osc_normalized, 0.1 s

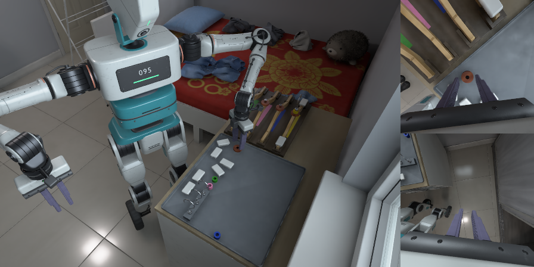R 398 -403 1029, 0 0 -100, 17 -99 0, 26. L 315 336 827, 0 0 -100, 100 -8 0, 50. Base. Camera 1005 -247 1772, -62 34 -70, 50 87 -2

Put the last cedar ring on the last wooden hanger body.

[0.000, 0.000, 0.000, 0.000, 0.000, 0.000, 0.59, 0.001, -0.004, -0.022, 0.000, 0.000, 0.000, 0.22, 0.000, 0.000, 0.000]
